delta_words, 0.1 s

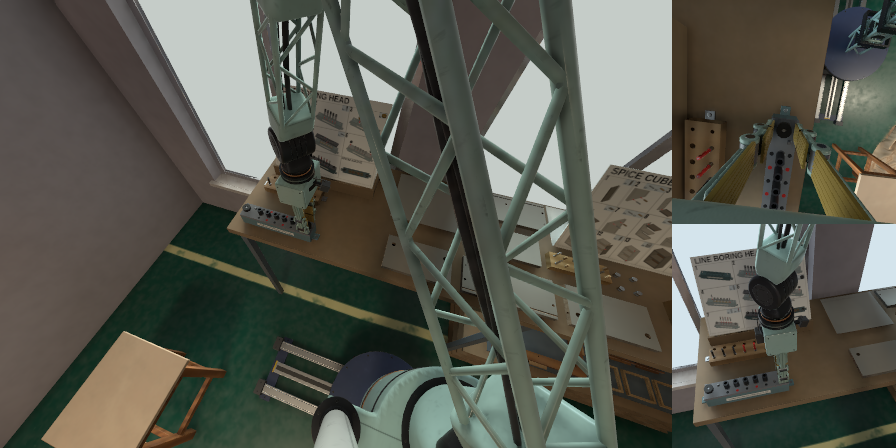R -100 695 459, 0 100 0, -33 0 -94, 40. Base. Camera 781, 0 84 55, 100 0 0

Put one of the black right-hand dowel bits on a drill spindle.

R up 5 away 1 tipaway 0 B500500500
